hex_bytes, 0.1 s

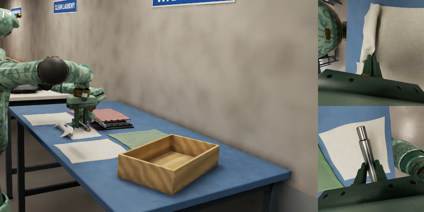R -304 376 1387, 0 100 0, -84 0 -55, 23. L -413 471 1680, -54 77 -35, 65 64 41, 2. Base. Camera 496, 1 20 98, 100 -6 0

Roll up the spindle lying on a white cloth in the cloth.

800800800800800800E10800800800800800800FB1800800800
